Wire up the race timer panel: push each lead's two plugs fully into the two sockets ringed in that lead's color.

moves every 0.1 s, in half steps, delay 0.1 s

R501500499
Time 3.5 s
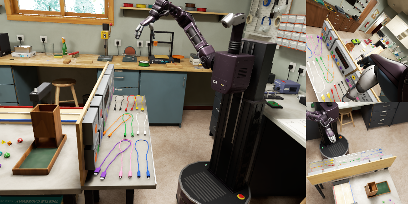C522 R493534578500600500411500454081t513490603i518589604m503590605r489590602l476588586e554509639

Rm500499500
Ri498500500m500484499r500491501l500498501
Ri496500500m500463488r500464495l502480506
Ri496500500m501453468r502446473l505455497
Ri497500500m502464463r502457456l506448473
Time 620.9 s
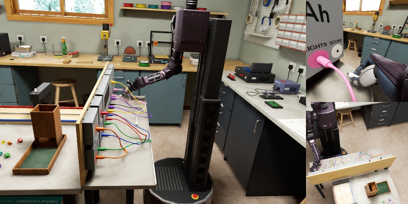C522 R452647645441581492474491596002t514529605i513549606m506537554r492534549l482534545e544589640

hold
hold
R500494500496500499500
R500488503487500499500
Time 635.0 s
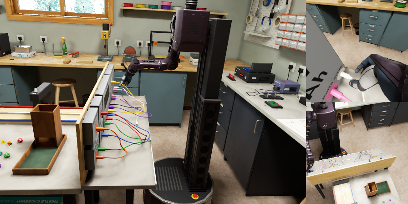C522 R448628647449577462491539592012t512522604i513557605m505536562r492535554l482534549e539584655

R565446490523478507500e562482539
R569454486525476508500l500499501e565478539
R567464485526474510500e566476534
R564474485525472511500e566474532
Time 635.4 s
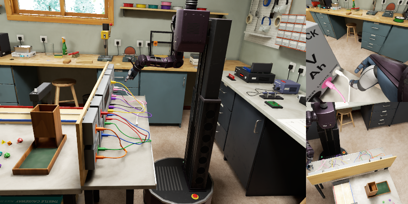C522 R459618646450580466477525594012t513522604i513557605m505536562r492534555l482533550e550581662

R563482484523472510500e563472529
R561484482523472510500e561468528
R558484482523474510500
R557486484520474510500
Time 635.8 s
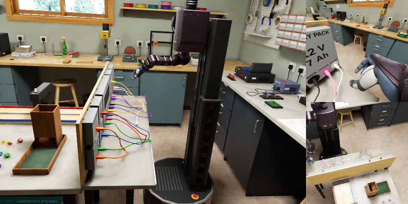C522 R472613643450582471458507591012t513522604i513557605m505536562r492534555l482533550e563575668

R549488487519478509500
R535492491513484506500
R521496492507490504500
R510498495504494501500
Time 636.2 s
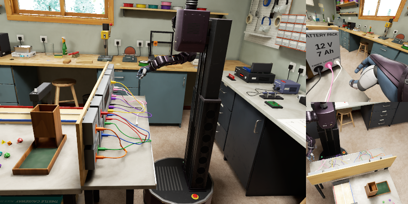C522 R482611641450582473445493583012t513522604i513557605m505536562r492534555l482533550e573569671

hold
hold
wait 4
R497500497
hold
